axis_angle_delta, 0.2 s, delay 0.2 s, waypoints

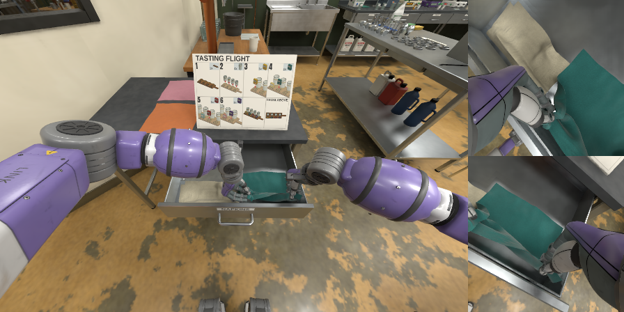R 411 -206 810, -34 1 -94, 94 -1 -34, 0, tips 14 42 126, 22 52 126, 3 50 126, -13 47 122. L 425 -43 797, -7 -67 -74, -8 -74 67, 0, tips 15 -36 125, 22 -49 125, 3 -47 126, -12 -47 122. Base. Head 0 50. Camera 155 0 1331, 64 0 -77, 0 -100 0

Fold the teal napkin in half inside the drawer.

right position: 0.0 0.0 0.3; rotation: -0.07 -1.00 0.04 0.8; thumb: 0.2 1.4 -0.4; index: -0.1 -0.8 -0.3; middle: 0.1 -0.5 -0.3; ring: 0.0 0.1 0.0
left position: 0.0 0.0 0.3; rotation: 0.47 0.83 -0.29 0.2; thumb: 0.1 -1.4 -0.4; index: -0.1 0.6 -0.2; middle: 0.1 0.3 -0.2; ring: 0.0 -0.1 0.0
base: 0.0 0.0 0.0
